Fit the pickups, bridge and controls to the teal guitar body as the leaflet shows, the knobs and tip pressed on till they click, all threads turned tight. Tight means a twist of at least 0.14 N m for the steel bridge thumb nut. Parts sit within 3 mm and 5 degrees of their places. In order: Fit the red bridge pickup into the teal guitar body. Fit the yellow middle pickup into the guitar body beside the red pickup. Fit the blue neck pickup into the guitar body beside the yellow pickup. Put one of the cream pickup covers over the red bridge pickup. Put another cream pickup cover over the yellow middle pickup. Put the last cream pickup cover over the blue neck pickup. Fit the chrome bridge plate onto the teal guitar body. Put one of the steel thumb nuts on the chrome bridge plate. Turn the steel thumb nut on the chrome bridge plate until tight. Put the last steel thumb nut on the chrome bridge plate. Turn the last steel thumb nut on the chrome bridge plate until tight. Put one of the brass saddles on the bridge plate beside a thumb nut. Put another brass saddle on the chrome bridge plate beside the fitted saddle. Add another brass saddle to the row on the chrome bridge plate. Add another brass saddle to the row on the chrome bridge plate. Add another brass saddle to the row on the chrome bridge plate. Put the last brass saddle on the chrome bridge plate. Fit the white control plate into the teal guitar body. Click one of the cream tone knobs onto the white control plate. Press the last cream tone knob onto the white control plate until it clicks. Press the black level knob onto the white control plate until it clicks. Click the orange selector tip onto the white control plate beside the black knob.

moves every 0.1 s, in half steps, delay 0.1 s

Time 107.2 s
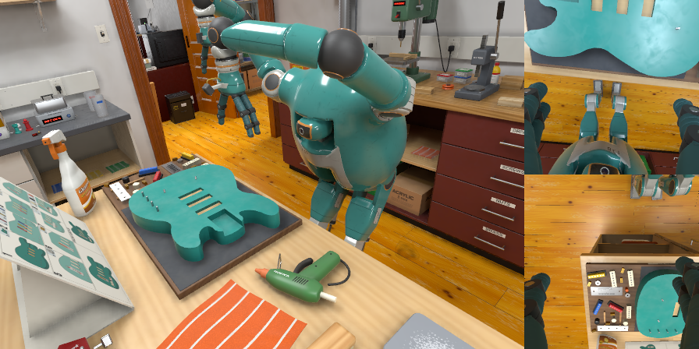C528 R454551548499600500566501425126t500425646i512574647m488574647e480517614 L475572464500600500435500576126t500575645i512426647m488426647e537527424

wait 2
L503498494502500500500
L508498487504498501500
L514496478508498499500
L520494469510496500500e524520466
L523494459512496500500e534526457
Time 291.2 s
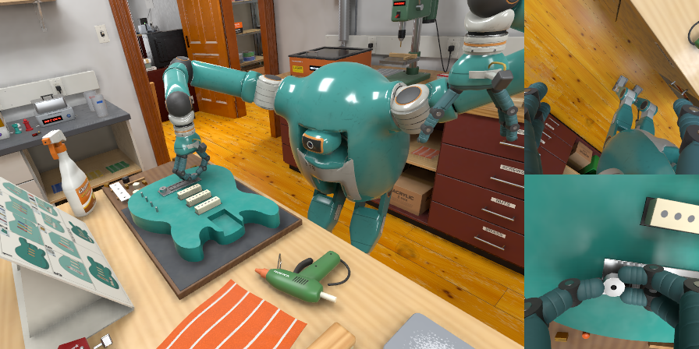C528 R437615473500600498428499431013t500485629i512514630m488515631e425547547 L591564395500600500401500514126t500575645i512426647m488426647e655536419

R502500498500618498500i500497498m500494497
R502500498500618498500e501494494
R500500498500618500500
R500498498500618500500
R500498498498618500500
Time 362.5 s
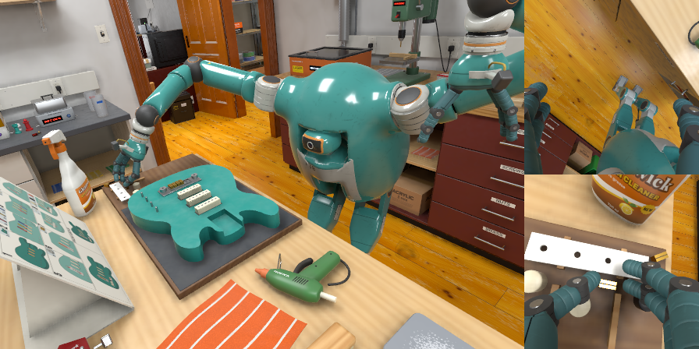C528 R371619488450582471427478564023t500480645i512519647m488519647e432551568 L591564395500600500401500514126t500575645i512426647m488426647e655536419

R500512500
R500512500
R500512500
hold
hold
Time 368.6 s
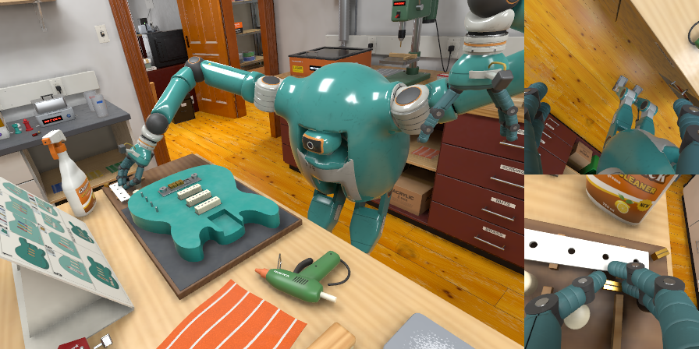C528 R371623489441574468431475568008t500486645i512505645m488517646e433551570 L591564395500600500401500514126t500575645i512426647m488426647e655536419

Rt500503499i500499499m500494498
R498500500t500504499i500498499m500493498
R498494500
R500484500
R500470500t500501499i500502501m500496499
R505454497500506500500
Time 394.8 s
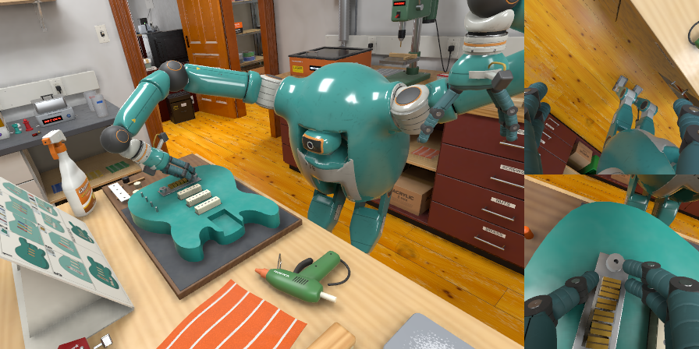C528 R431610469554574540578473443025t500478646i512520647m488521647e426544511 L591564395500600500401500514126t500575645i512426647m488426647e655536419

R496458501497490506500
R489458502490478510500
R486472502482464519500
R481486503478454523500m500499500
R479492504474450522500
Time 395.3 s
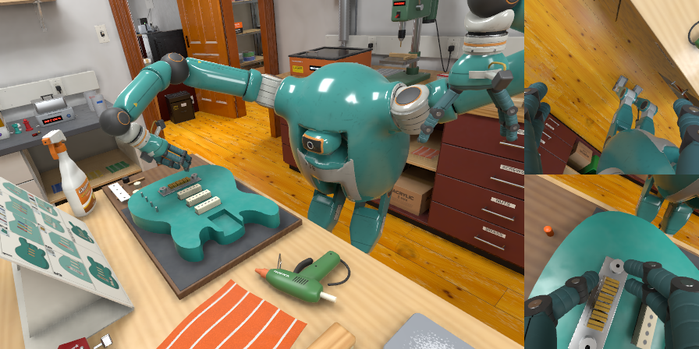C528 R428601470541581542588477459026t500478646i512521647m488521647e428538514 L591564395500600500401500514126t500575645i512426647m488426647e655536419

R477496506472448520500
R476498508469448515500
R476500508468450511500
R476500508468450509500e499500567
R476500508471454505500e501502565
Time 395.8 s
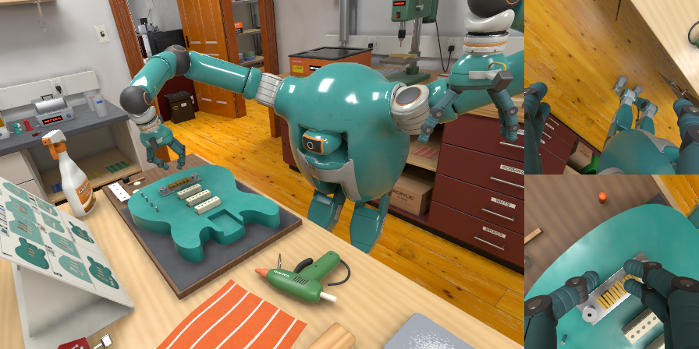C528 R421601471508596527599489510025t500478646i512521647m488520647e427535527 L591564395500600500401500514126t500575645i512426647m488426647e655536419

R479500506473460501500
R481502507476466500500
R483502507480472499500
R485500506486480498500
R487500504492488499500
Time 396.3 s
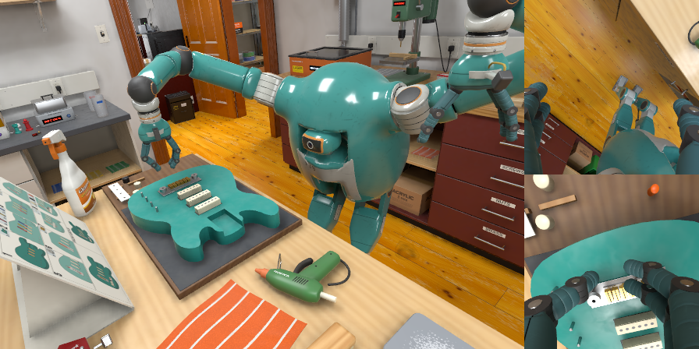C528 R416601472500600504588498547025t500478646i512521647m488520647e427538543 L591564395500600500401500514126t500575645i512426647m488426647e655536419

R489500502
hold
R500500500500500500500
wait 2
Rt500498501i500503501m500503501
Rt500485505i500515504m500516504
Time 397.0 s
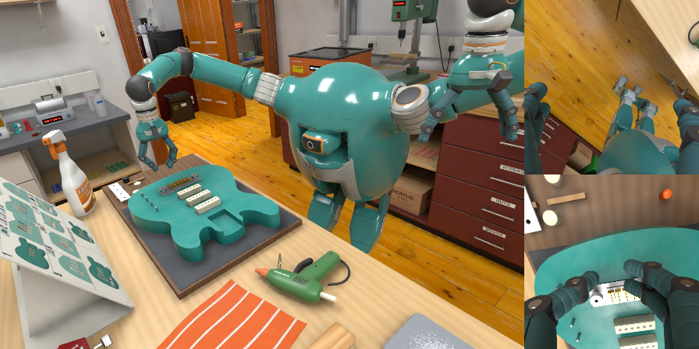C528 R414601473500600500586500552025t500478646i512521647m488520647e427539545 L591564395500600500401500514126t500575645i512426647m488426647e655536419

Rt500468505i500534504m500533504
Rt500453500i500541501m500546500
Rt500460495i500539496m500536496
Rt500476494i500525495m500524494
Rm500511496
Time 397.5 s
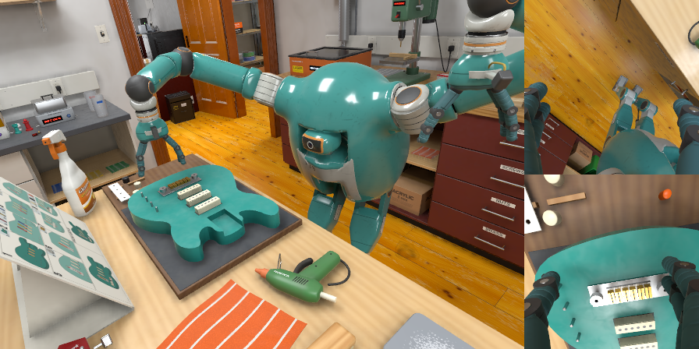C528 R414601473500600500586500552119t500430648i512566649m488566649e427539545 L591564395500600500401500514126t500575645i512426647m488426647e655536419

Rt500497499
hold
Rm500501500
Rt500502500i500498500m500498500
R493502503t500511500i500490500m500489500
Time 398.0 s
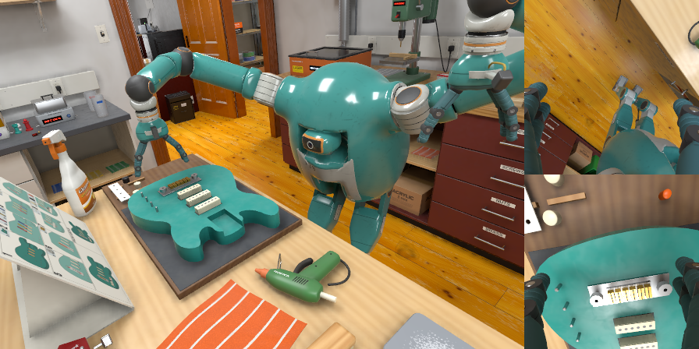C528 R414601473500600500586500552126t500425646i512574647m488574646e427539545 L591564395500600500401500514126t500575645i512426647m488426647e655536419

R485504506t500512500i500488500m500487500
R480504509t500511500i500489500m500488500
R478506512500498500500t500508500i500489500m500489500
R478506512t500506500i500489500m500488500
R478506512500498500500t500505500i500489500m500488500
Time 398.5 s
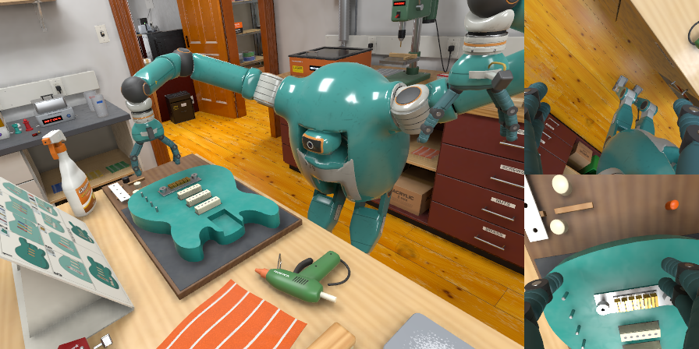C528 R409602475500600500585500553100t500440646i512557647m488556647e427540546 L591564395500600500401500514126t500575645i512426647m488426647e655536419

R478504512t500506499i500489499m500488498
R478504512500498500500t500507500i500489496m500488493
R476504510500496500500t500508500i500488491m500487488
R476506510t500509499i500486485m500488486
R478506510500498500500t500509496i500489488m500489490
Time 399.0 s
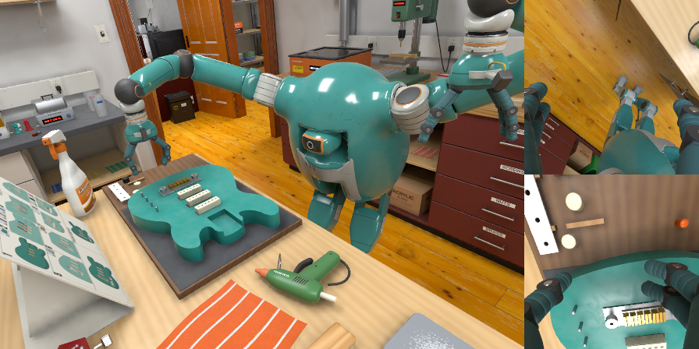C528 R402603478500600500584500555070t500450646i512538641m488536638e427541547 L591564395500600500401500514126t500575645i512426647m488426647e655536419

R478506512500498500500t500509492i500490492m500491495
R478506512500498500500t500509489i500497497m500497498
R476506510500496500500t500512487i500496499m500496500
R476506508t500511491i500496500
R476506508500498502500t500508495m500498500
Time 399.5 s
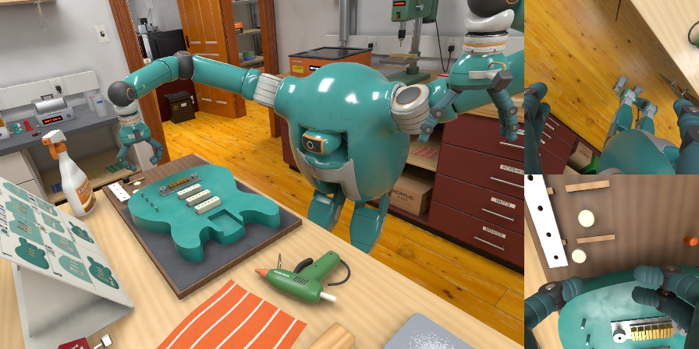C528 R396605481501600500582500557043t500467632i512527631m488526631e427542548 L591564395500600500401500514126t500575645i512426647m488426647e655536419

R476508508500498502500t500503500i500499500
R477508506500498500500t500496503i500498499m500498499
R477508504500498500500t500503500i500499500m500499500
R477508504500496500500i500499500m500500501
R477510504i500500501m500501500e498496487
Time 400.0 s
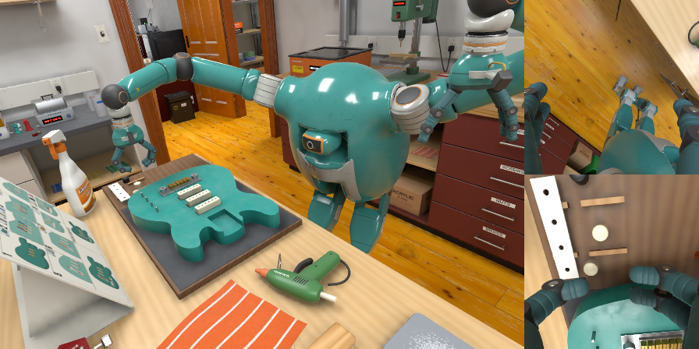C528 R389607483500600500581500558036t500471631i512524630m488524630e426543547 L591564395500600500401500514126t500575645i512426647m488426647e655536419

R475510502500498500500i500501500
R476510500500498500500
R478512500500496500500
R478512498
R478512498500498502500
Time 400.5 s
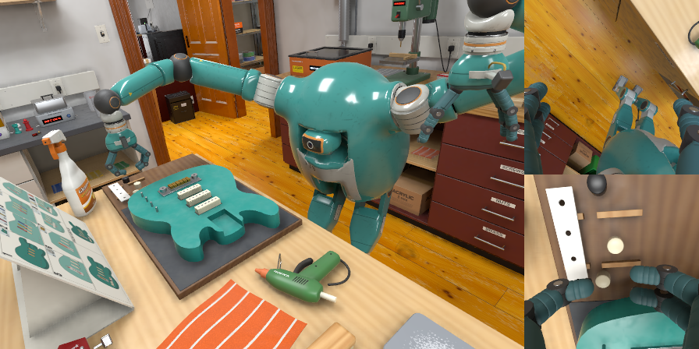C528 R383610483501600500579500561033t500475630i512525630m488525630e425543543 L591564395500600500401500514126t500575645i512426647m488426647e655536419

R478512496500498500500
R479512494500498500500
R477512494500496500500
R479514494
R481514493500498500500
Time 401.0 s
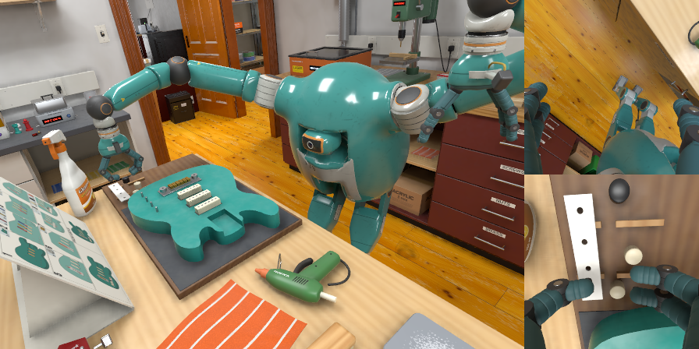C528 R377613482501600500578500563033t500475630i512525630m488525630e424545538 L591564395500600500401500514126t500575645i512426647m488426647e655536419

R481514493500498502500
R479514490500498502500
R479514490500498500500
R484512489
R485512491
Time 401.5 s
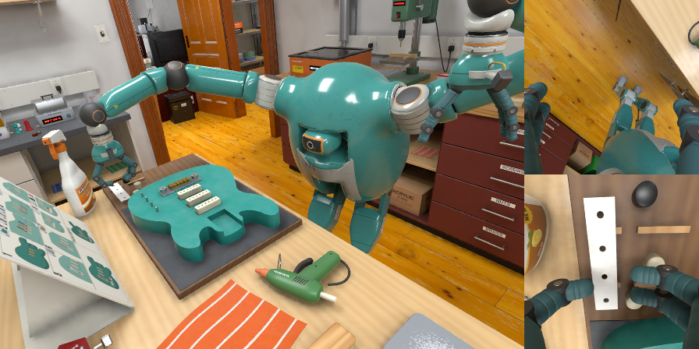C528 R371617479500600500577500564033t500475630i512525630m488525630e423548532 L591564395500600500401500514126t500575645i512426647m488426647e655536419

R491508494
hold
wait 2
R498502500
R498508500
R500512500
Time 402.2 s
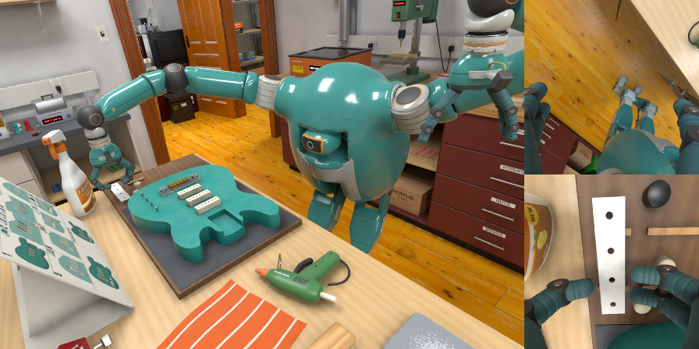C528 R369619478500600500577500564033t500475630i512525630m488525630e422549529 L591564395500600500401500514126t500575645i512426647m488426647e655536419

R500512500
R500512502
R500512500500502500500
R500510500
R500510500
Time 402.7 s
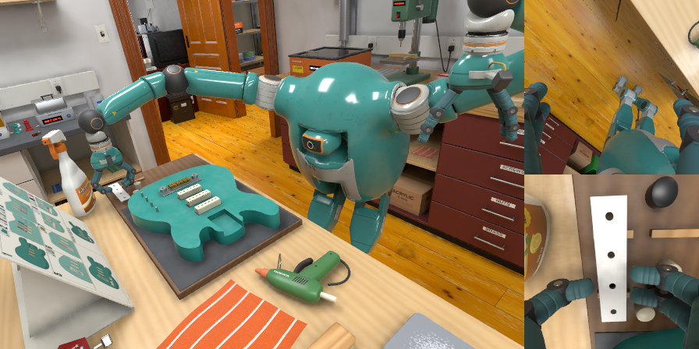C528 R369622478500600500577500564033t500475630i512525630m488525630e422550528 L591564395500600500401500514126t500575645i512426647m488426647e655536419

R500512500
R500512500
R500512500
R500510500
R500506500
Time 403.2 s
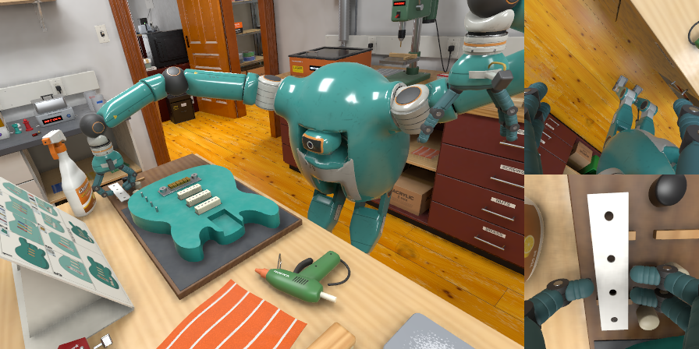C528 R369625478500600500577500563033t500475630i512525630m488525630e422552528 L591564395500600500401500514126t500575645i512426647m488426647e655536419

hold
hold
Rt500503500i500497500m500497500
Rt500505500i500495500m500495500
hold
Rt500501500i500495500m500495500
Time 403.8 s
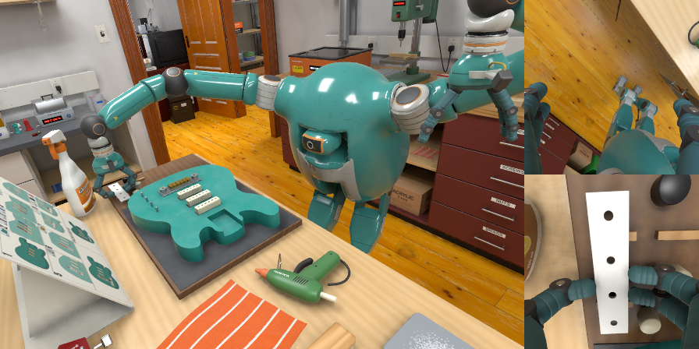C528 R369626478500600500577500563028t500477630i512522631m488522630e422552528 L591564395500600500401500514126t500575645i512426647m488426647e655536419

Rt500500498i500499499m500499499
Rt500502498i500498499m500498499
Ri500499499m500499499
Rt500503499i500498499m500498499
hold
Rm500498500
Rt500504499i500497500
Rm500497500
R500500500t500505498i500496499m500496499
R500498500
R500496500t500506497i500495498m500495498
R500496500500502502500
hold
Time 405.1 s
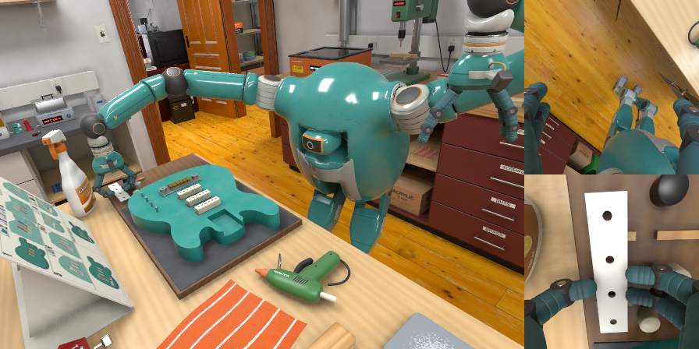C528 R369625478500600500577500563026t500478629i512520631m488520630e422552528 L591564395500600500401500514126t500575645i512426647m488426647e655536419

R500500500500500500500
R500500500
R500498500
R500494500
R498490500
R498484500
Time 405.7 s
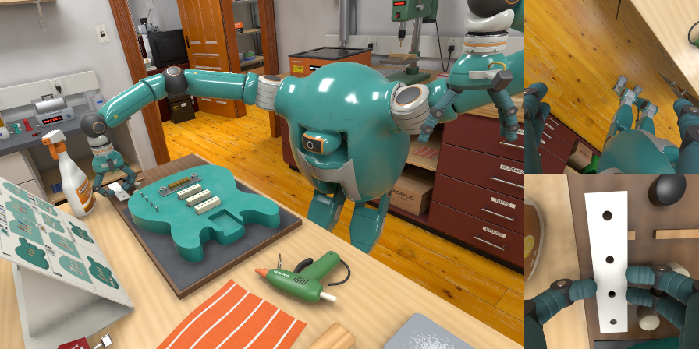C528 R369625478500600500578500563026t500478629i512520631m488520630e422551528 L591564395500600500401500514126t500575645i512426647m488426647e655536419

R500478500
R502468500
R505458495
R522448479e507472495
R541440460
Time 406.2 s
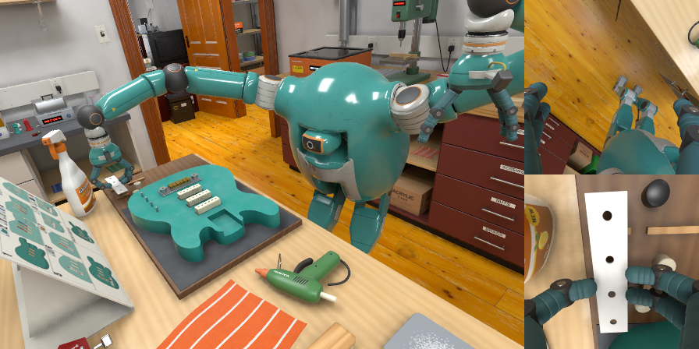C528 R370617478500600500578500563026t500478629i512520631m488520630e422549529 L591564395500600500401500514126t500575645i512426647m488426647e655536419

R563452440
R580472424502502500500
R587488418
R590496416e509482459
R582500423500500498500e512482455
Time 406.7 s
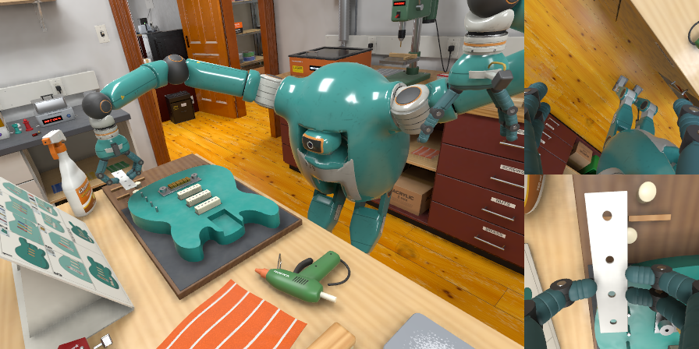C528 R388607461499600501578500562026t500478629i512520631m488520630e425542524 L591564395500600500401500514126t500575645i512426647m488426647e655536419

R575502432
R562508444
R548512456
R531514471
R517514485
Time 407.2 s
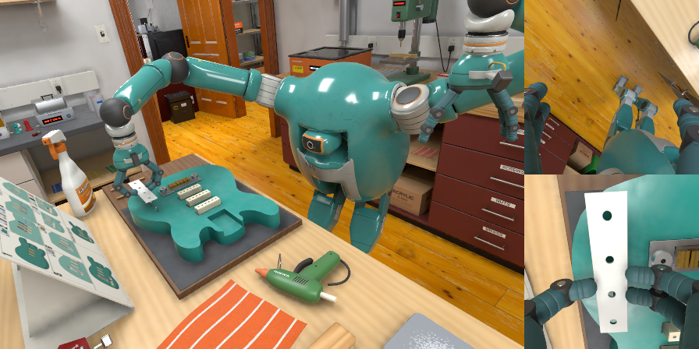C528 R407608444500600501578499562026t500478629i512520631m488520630e427539513 L591564395500600500401500514126t500575645i512426647m488426647e655536419

R507510493
hold
hold
hold
R498502502
R500504502500498500500
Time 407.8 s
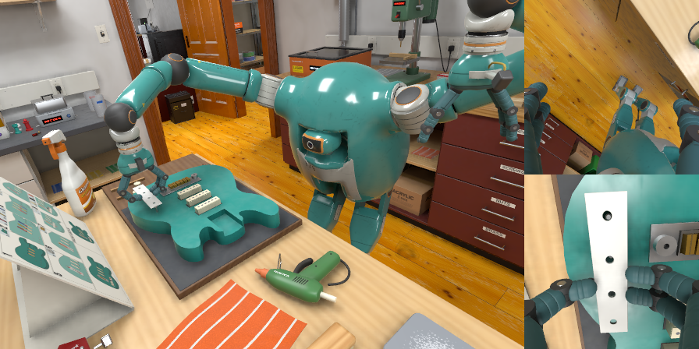C528 R409610442500600501578499562026t500478629i512520631m488520630e428539512 L591564395500600500401500514126t500575645i512426647m488426647e655536419

R500508502502498500500
R500508500
R500510500
R500510500
R500510500
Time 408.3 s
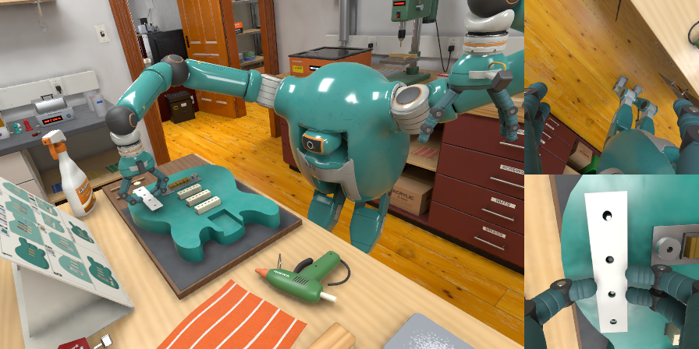C528 R409612442500600502578498563026t500478629i512520631m488520630e427540511 L591564395500600500401500514126t500575645i512426647m488426647e655536419

R500508500
R500512500
R500514500
R500500500
hold
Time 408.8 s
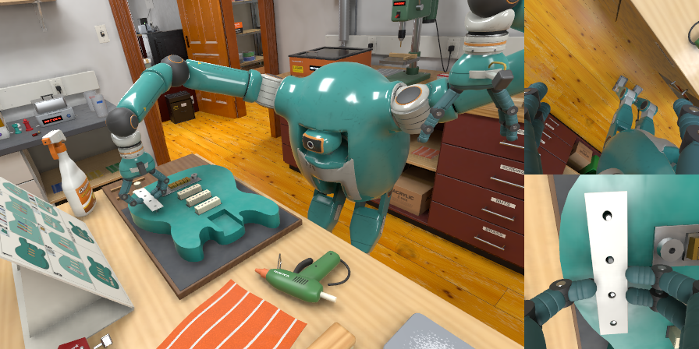C528 R409613442500600502578499563026t500477629i512520630m488520630e427541511 L591564396500600500401500514126t500575645i512426647m488426647e655536419

hold
hold
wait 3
R500504502
R500508502t500507498i500494497m500494497
R500510502
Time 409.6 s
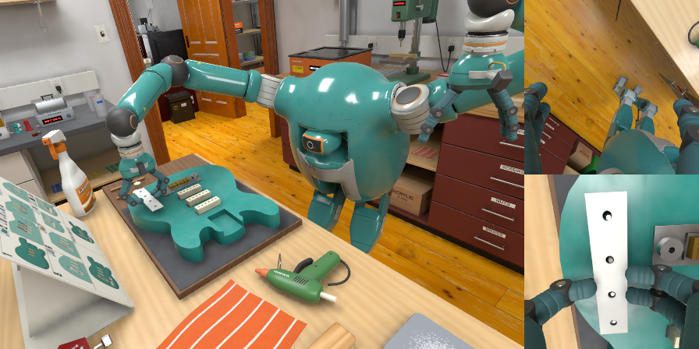C528 R409613442500600502578499563026t500478629i512520630m488520630e427541511 L591564395500600500401500514126t500575645i512426647m488426647e655536419

R500512502
R498500500
hold
hold
R498498502
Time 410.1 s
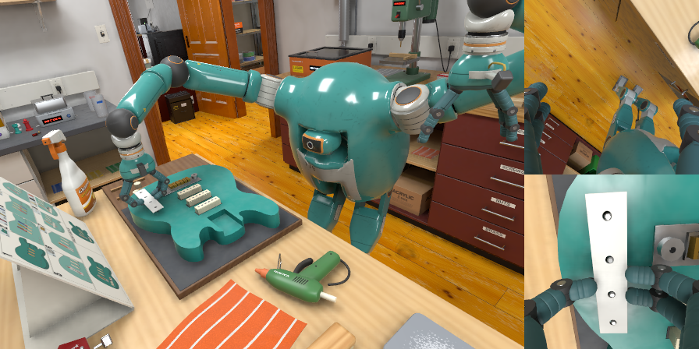C528 R409613442500600502578498563026t500478630i512520630m488520630e427541511 L591564395500600500401500514126t500575645i512426647m488426647e655536419

hold
hold
R498490502
R498482502
R500480502
R500484502
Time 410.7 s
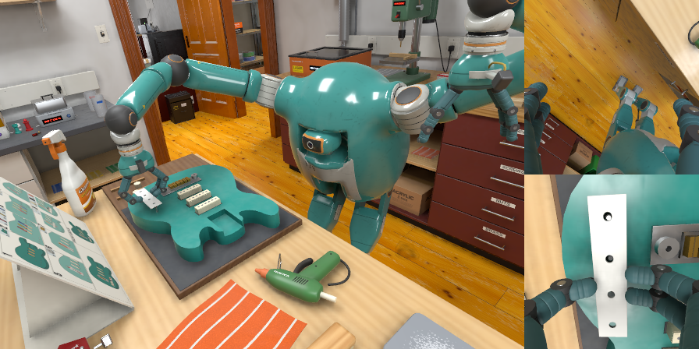C528 R409611442500600502578499563026t500477630i512520630m488520630e427540511 L591564395500600500401500514126t500575645i512426647m488426647e655536419

R500490498
R500496498
hold
hold
R500500500500500502500i500495498m500495499
R502504500503498509500
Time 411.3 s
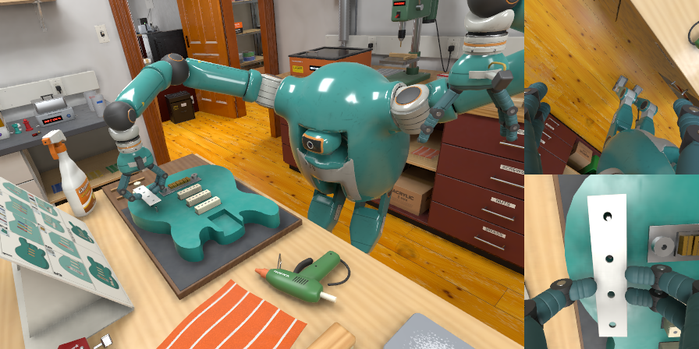C528 R409609442500600502578498563026t500477630i512520630m488520630e428540512 L591564395500600500401500514126t500575645i512426647m488426647e655536419

R502506500506498515500
R504506499506498513500
R502508500503500509500
R500510500501500504500
R500508500
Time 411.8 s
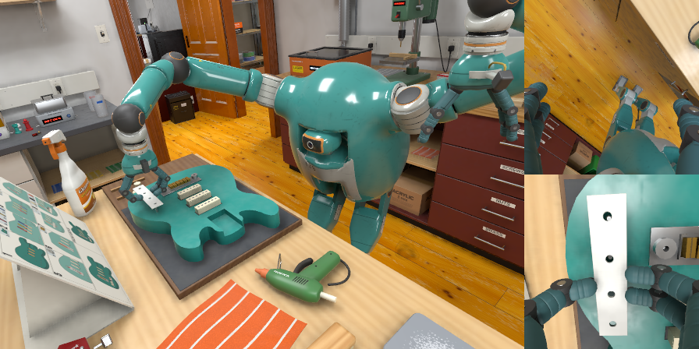C528 R410611442491599505577504564026t500478630i512520630m488520630e428538510 L591564395500600500401500514126t500575645i512426647m488426647e655536419

R500510500
R500510500
R500510500
R500510500
R500512502
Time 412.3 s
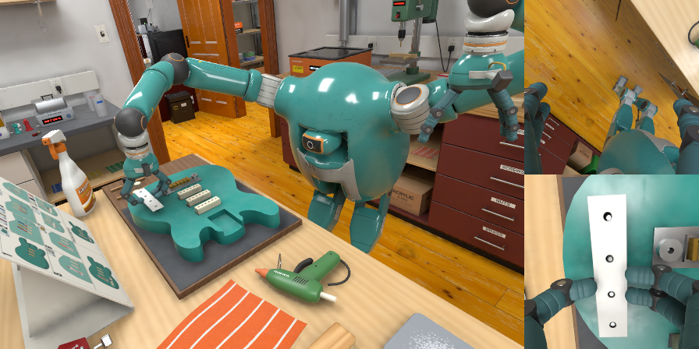C528 R410613442490599505577504564026t500478630i512520630m488520630e428539510 L591564395500600500401500514126t500575645i512426647m488426647e655536419

R498510502
R500508502
R500508502
R498506502
hold
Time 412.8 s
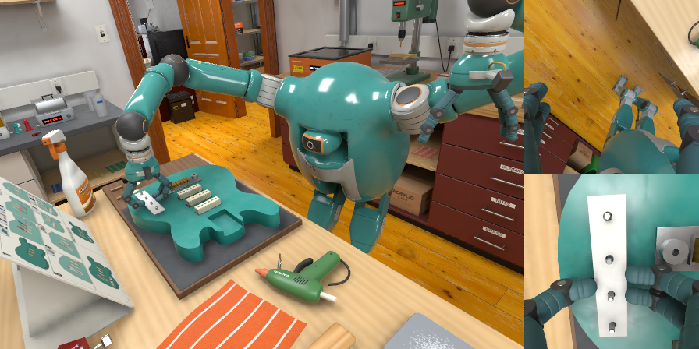C528 R410615442490599505577504564026t500478630i512520630m488520630e428540510 L591564395500600500401500514126t500575645i512426647m488426647e655536419

hold
R498504502501500496500
R497504504499500494500
hold
hold
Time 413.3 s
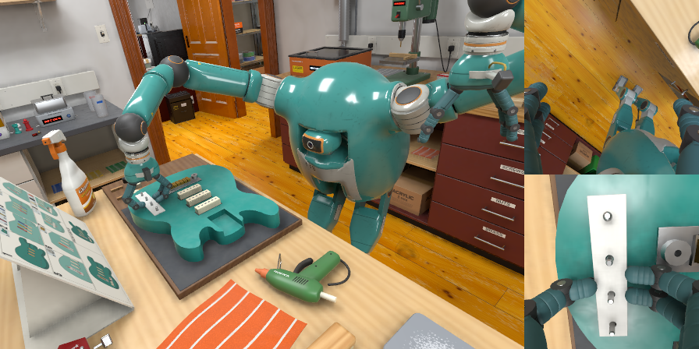C528 R410616442493600505577503564026t500478630i512520630m488520630e428541510 L591564395500600500401500514126t500575645i512426647m488426647e655536419

Rt500508496i500495499
hold
hold
Rt500504498i500498499m500497499
Rt500499500i500500499m500499500
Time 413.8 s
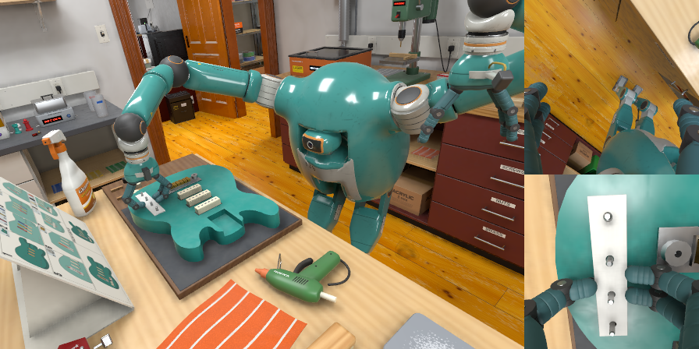C528 R410616442493600505577502564026t500478630i512520631m488520631e428541510 L591564395500600500401500514126t500575645i512426647m488426647e655536419

R498502502t500498500i500502500m500501500
Rt500497500i500503500m500503500
Rt500497500i500503500
Rm500503500
hold
Rm500502500
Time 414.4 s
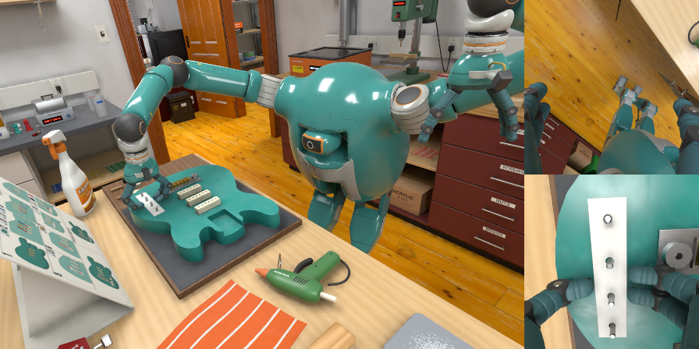C528 R409616442493600505577502564032t500474630i512523630m488523630e427541510 L591564395500600500401500514126t500575645i512426647m488426647e655536419

R500494500
R500484500
R500470500
R500458500t500501499
R500460500
R500472500
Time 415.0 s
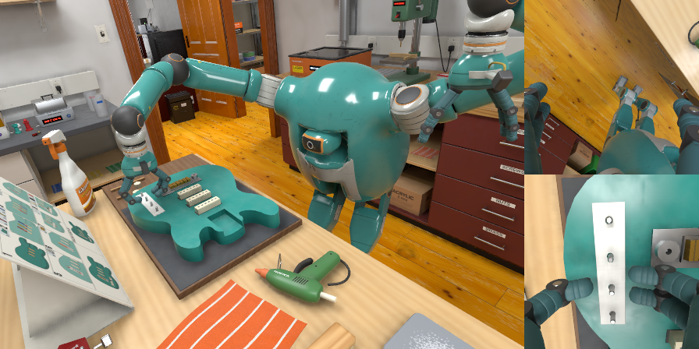C528 R409610442493600505577502564033t500474630i512523630m488524630e428539511 L591564395500600500401500514126t500575645i512426647m488426647e655536419

R500484500
hold
hold
hold
Rt500499502i500502502m500502502
Rt500490510i500513511m500512511
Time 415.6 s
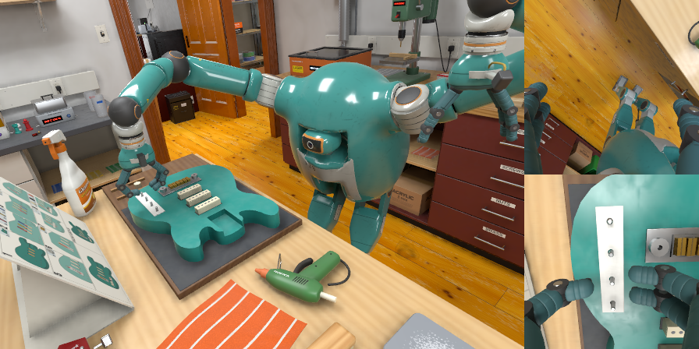C528 R409606442493600505577502564032t500475629i512523630m488524630e429538511 L591564395500600500401500514126t500575645i512426647m488426647e655536419

Rt500472517i500531517m500530517
Rt500460514i500539514m500538514
Rt500465507i500533506m500533506
Rm500519501
Rt500488499i500512499m500512499
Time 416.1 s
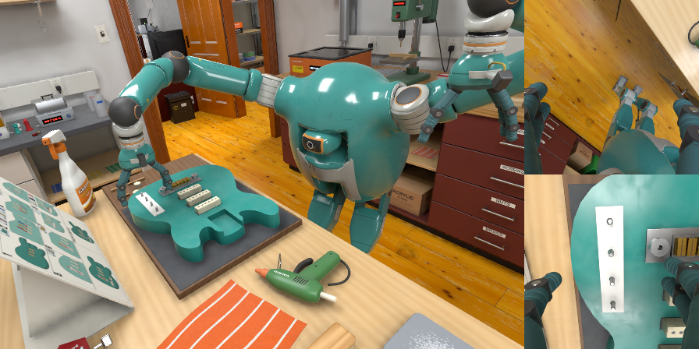C528 R409606442493600505577502564115t500434647i512565648m488565648e429538511 L591564395500600500401500514126t500575645i512426647m488426647e655536419

Ri500507499
Rt500496499
hold
R497496504t500508500i500492500m500492500
R492490513500500498500t500512500i500488500m500488500
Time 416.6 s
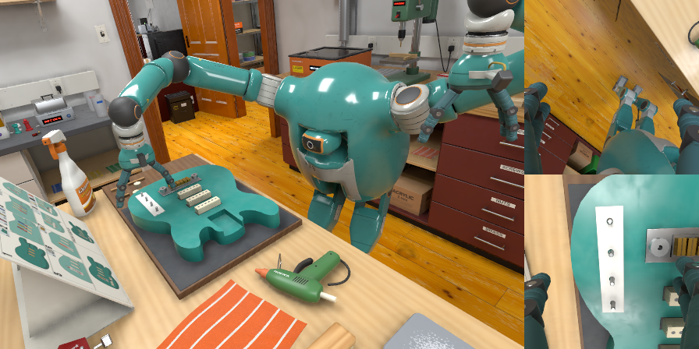C528 R409606443493600505577502564126t500425646i512574647m488574647e429538511 L591564395500600500401500514126t500575645i512426647m488426647e655536419

R486486524i500489500m500489500
R480488535500496500500t500509499i500490499m500490499e497492530
R475494540498494500500t500506499i500489499m500490499e496494538
R474496542498492498500t500506500i500489500m500489500
R474498544501492496500t500506500i500488500m500488500
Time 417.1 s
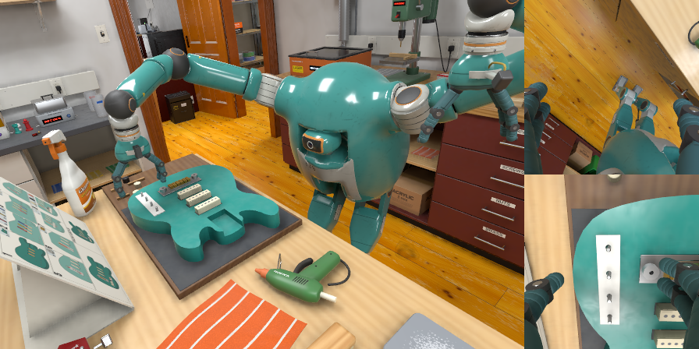C528 R404604451494600504575502567097t500441646i512555646m488555646e428536518 L591564395500600500401500514126t500575645i512426647m488426647e655536419

R474498544500492498500t500507500i500487500m500488500
R474500542498490498500t500508500i500488500m500488500
R474498542498490498500t500508500i500488500m500488500
R474500542500492498500t500508500i500488500m500488500
R474500542500492498500t500509500i500488500m500488500
